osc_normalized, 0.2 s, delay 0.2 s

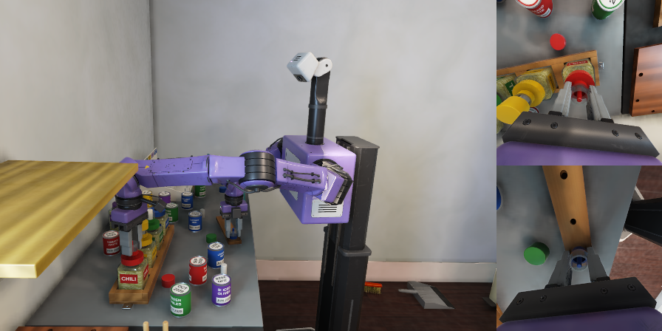R 338 2 32, -1 0 -100, -99 -15 0, 31. L 651 296 141, 0 0 -100, 46 89 0, 31. Base. Camera 476 1222 627, -15 -95 -26, -99 14 4

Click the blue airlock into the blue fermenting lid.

[0.000, 0.000, 0.000, 0.000, 0.000, 0.000, 0.57, 0.001, 0.002, -0.004, 0.000, 0.000, 0.000, 0.11, 0.000, 0.000, 0.000]
